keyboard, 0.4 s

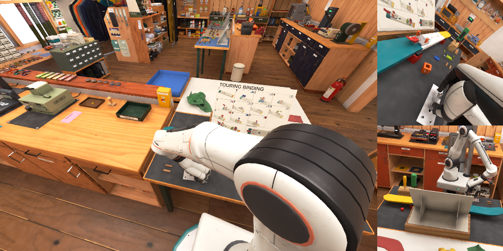R 47 658 320, 0 100 0, 99 0 -13, 21, tips 21 37 176, 22 96 178, 9 62 106, -14 57 94, -30 55 85. Base. Camera 699, 0 70 71, 100 0 0

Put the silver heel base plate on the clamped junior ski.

> x7 thumb 0 5 0 index 0 -4 0
